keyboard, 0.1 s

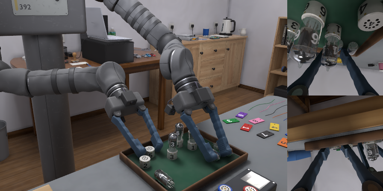R 17 320 523, 47 50 -73, 84 0 55, 34. L 177 318 501, 34 71 -62, 87 1 49, 29. Camera 346, 0 34 94, 100 -1 0

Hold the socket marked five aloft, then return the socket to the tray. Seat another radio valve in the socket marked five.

R> r1 x34 L> x29
